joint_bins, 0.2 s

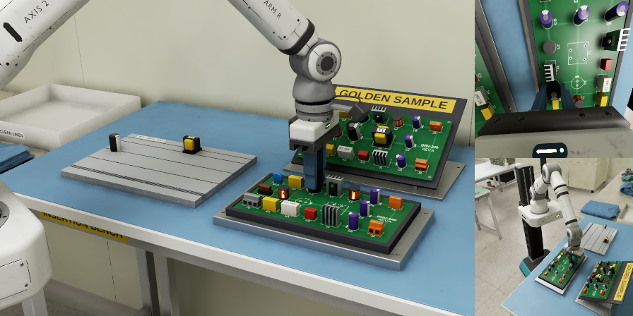R joints 10 49 88 0 43 56, 657 -109 55, 0 0 -100, -92 -40 0, 24. Torso joints 569. Base. Camera -53 -915 553, 51 76 -39, 82 -57 -5

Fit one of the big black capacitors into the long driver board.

128 128 128 128 128 128 90 128 128 128 128
